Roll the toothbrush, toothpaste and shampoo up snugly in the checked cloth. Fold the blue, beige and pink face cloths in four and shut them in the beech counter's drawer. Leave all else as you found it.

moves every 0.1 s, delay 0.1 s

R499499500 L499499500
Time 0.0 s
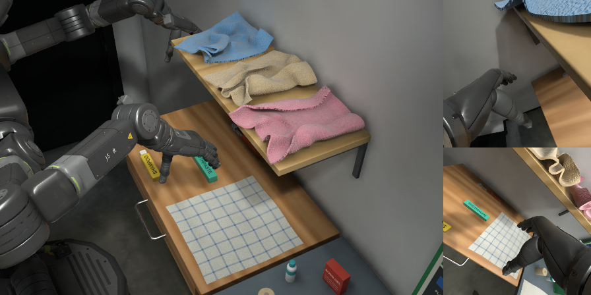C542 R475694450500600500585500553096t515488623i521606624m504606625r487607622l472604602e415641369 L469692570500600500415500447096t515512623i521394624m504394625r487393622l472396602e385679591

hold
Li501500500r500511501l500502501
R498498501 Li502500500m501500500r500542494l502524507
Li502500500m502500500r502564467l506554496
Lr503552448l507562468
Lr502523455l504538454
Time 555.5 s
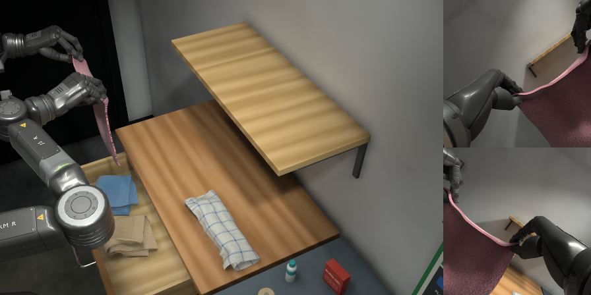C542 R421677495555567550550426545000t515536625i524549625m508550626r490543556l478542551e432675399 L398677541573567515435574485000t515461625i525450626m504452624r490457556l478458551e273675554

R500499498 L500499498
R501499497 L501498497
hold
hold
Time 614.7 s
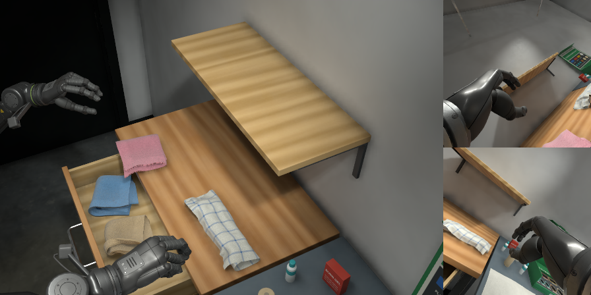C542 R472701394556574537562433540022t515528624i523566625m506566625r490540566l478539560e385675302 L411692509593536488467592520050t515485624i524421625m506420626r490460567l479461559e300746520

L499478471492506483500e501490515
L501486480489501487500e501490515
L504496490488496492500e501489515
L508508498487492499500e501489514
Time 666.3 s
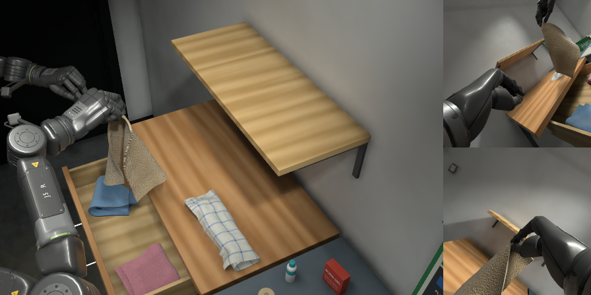C542 R439665463551567555545426549000t514538626i522550625m509553627r489543556l478542551e432677355 L396711537572565475439576521000t515457623i524450625m506450625r490458560l478460554e273678554

R513504492500503500500
R511505495
R510505498500502500500
R508505503
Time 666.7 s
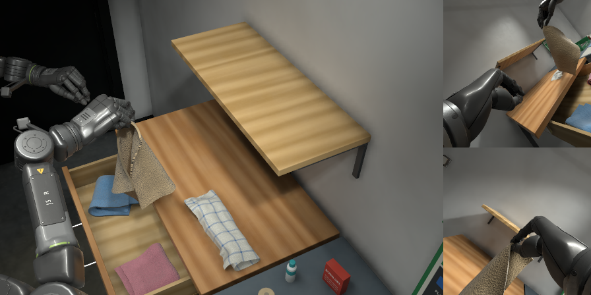C542 R444667460553567553547426547000t514538626i522550625m509553627r489543556l478542551e431678351 L396711537572565476439576521000t515457623i524450625m506450625r490458560l478460554e273678554

R505505507500500500500
R503505511500499500500
R502505515500499501500
R502506517499499501500
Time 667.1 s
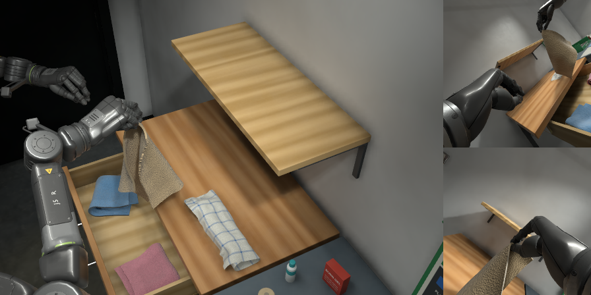C542 R447670463553567552548426547000t514538626i522550625m509553627r489543556l478542551e431680354 L396711537572565476439576521000t515457623i524450625m506450625r490458560l478460554e273678554

R502507518499499501500
R501507518499498501500
R501507517
R502508516500498501500
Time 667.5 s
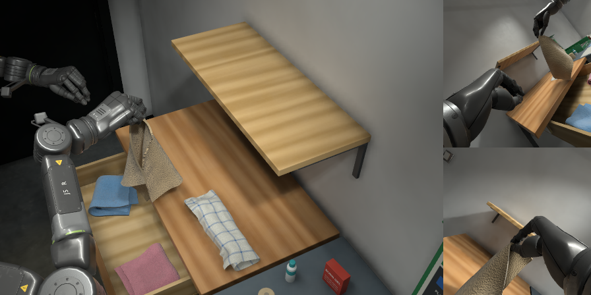C542 R448673472550569552548428550000t514538626i522550625m509553627r489543556l478542551e433681361 L396711537572565476439576521000t515457623i524450625m506450625r490458560l478460554e273678554

R502509515499498501500e502501511
R502509514499497501500
R502509514499497501500
R502511514498496502500
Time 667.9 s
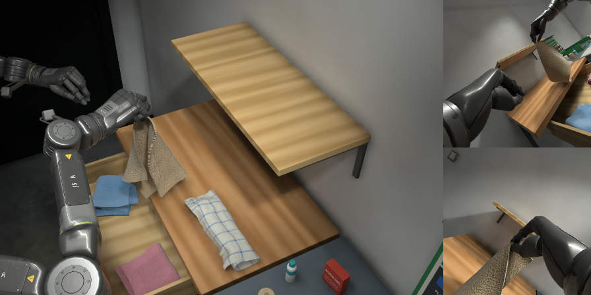C542 R449677479548570553547429552000t514538626i522550625m509553627r489543556l478542551e434682367 L396711537572565475439576521000t515457623i524450625m506450625r490458560l478460554e273678554

R502512515498495502500
R503511514498495501500
R503511514498495501500
R502511514498495502500
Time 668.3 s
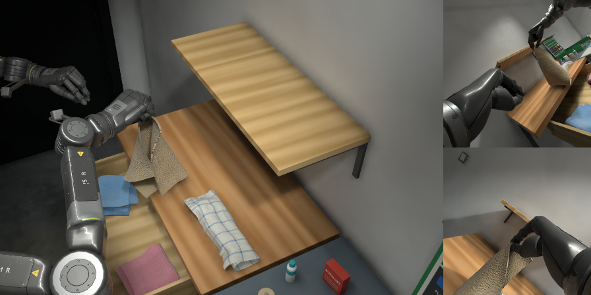C542 R450683486542573553546432557000t514538626i522550625m509553627r489543556l478542551e434684371 L396711537572565476439576521000t515457623i524450625m506450625r490458560l478460554e273678554

R502512513498495502500
R502512513498495501500
R502512513499495501500
R502512513499495502500
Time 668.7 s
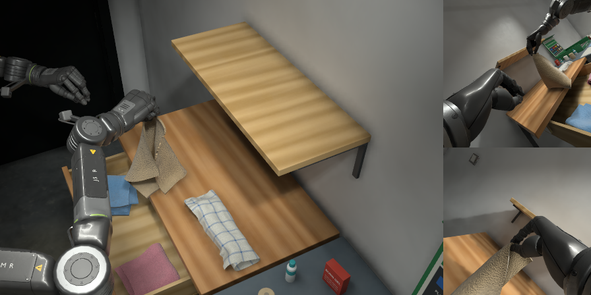C542 R451688492537576553543435563000t514538626i522550625m509553627r489543556l478542551e434685374 L396711537572565476439576521000t515457623i524450625m506450625r490458560l478460554e273678554

R502512512498495502500
R502511512498495501500e500497509
R503511512498495501500e500497509
R502511512499495501500e500499509
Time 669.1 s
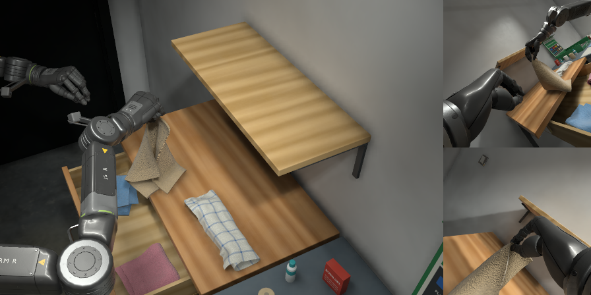C542 R452694498531578554539438568000t514538626i522550625m509553627r489543556l478542551e434686378 L396711537572565476439576521000t515457623i524450625m506450625r490458560l478460554e273677554

R502512512499495501500
R502512511498494500500
R502511511498494500500
R502511511498495501500
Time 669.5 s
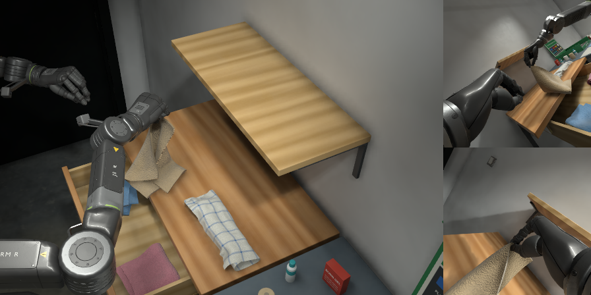C542 R453700504526580554534440573000t514538626i522550625m509553627r489543556l478542551e434685382 L396711537572565475439576521000t515457623i524450625m506450625r490458560l478460554e273678554

R502510511498495501500
R501510510499495501500
R502510509499495501500
R501510509498495500500
